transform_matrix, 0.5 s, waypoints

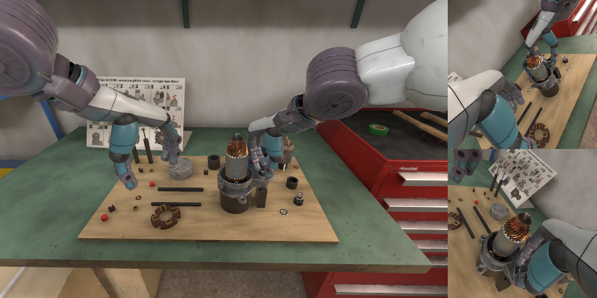R 662 -88 139, -1 -1 -100, 86 50 -1, 16, tips 21 38 153, 30 71 154, 6 77 155. L 567 149 206, 0 0 -100, -85 52 0, 74, tips 21 -11 153, 30 -105 155, 5 -105 154. Base. Camera 257 2 436, 86 2 -52, 2 -100 0
right matrix: -0.505 0.863 -0.009 0.662 0.863 0.505 -0.012 -0.088 -0.006 -0.014 -1.000 0.139; gripper: 0.016; thumb: 0.021 0.038 0.153; index: 0.030 0.071 0.154; middle: 0.006 0.077 0.155
left matrix: -0.524 -0.852 0.005 0.567 -0.852 0.524 0.000 0.149 -0.003 -0.004 -1.000 0.206; gripper: 0.074; thumb: 0.021 -0.011 0.153; index: 0.030 -0.105 0.155; middle: 0.005 -0.105 0.154
base: 0.000 0.000 0.000

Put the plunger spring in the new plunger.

right matrix: -0.505 0.863 -0.009 0.662 0.863 0.505 -0.013 -0.088 -0.006 -0.014 -1.000 0.139; gripper: 0.034; thumb: 0.021 0.031 0.153; index: 0.030 0.084 0.154; middle: 0.006 0.086 0.155
left thumb: 0.021 -0.012 0.153
